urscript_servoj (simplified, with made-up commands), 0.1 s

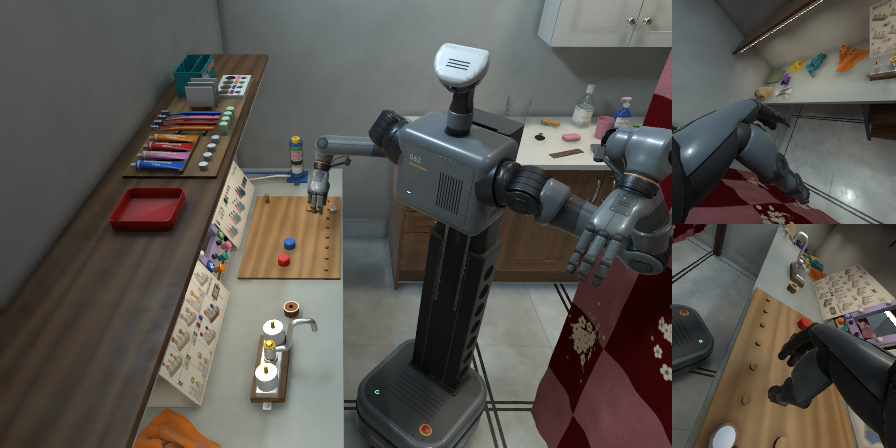R joints -58 11 54 117 90 -82 -82, 46 -521 90, 1 0 -100, 90 43 0, 43, tips 17 17 124, 26 77 125, 6 76 124, -13 40 66. L joints -24 67 89 135 107 -114 23, 265 441 545, 0 0 -100, -100 0 0, 96, tips 17 13 122, 29 -106 123, 6 -107 125, -18 -107 121. Torso joints 775. Base. Camera 1124 593 1158, -58 -56 -60, -69 72 0
right: servoj([-1.0151, 0.1929, 0.9370, 2.0358, 1.5635, -1.4375, -1.4309])
right: rq_move(140)
right: set_thumb([0.017, 0.017, 0.124])
right: set_index([0.026, 0.077, 0.125])
right: set_middle([0.006, 0.076, 0.124])
right: set_ring([-0.013, 0.040, 0.066])
left: servoj([-0.4249, 1.1767, 1.5477, 2.3626, 1.8670, -1.9901, 0.4080])
left: rq_move(0)
left: set_thumb([0.017, 0.013, 0.122])
left: set_index([0.029, -0.106, 0.123])
left: set_middle([0.006, -0.107, 0.125])
left: set_ring([-0.018, -0.107, 0.121])
set_torso([0.775])
set_base([0.000, 0.000, 0.0000])

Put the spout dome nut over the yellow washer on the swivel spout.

right: servoj([-1.0312, 0.2023, 0.9815, 1.8958, 1.6150, -1.4725, -1.5674])
right: rq_move(141)
right: set_ring([-0.013, 0.041, 0.066])
set_base([0.000, 0.000, 0.0001])
